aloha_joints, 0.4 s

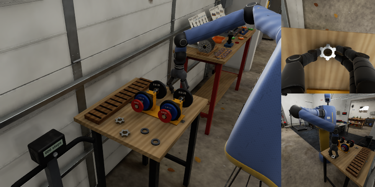R joints 96 49 -116 101 -69 -1 -49, 740 -372 22, 0 -1 -100, -98 -19 1, 41, tips 0 -32 176, 15 32 178, -15 32 178. Torso joints 737. Base. Camera -73 807 831, 61 -62 -50, -71 -70 1
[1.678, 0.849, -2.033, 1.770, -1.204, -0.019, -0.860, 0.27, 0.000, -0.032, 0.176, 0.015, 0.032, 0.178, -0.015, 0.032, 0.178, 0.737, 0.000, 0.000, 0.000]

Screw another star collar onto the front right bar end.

[1.691, 0.869, -2.018, 1.777, -1.203, 0.013, -0.900, 0.17, 0.000, -0.011, 0.169, 0.015, 0.014, 0.173, -0.015, 0.016, 0.173, 0.737, 0.000, 0.000, 0.000]
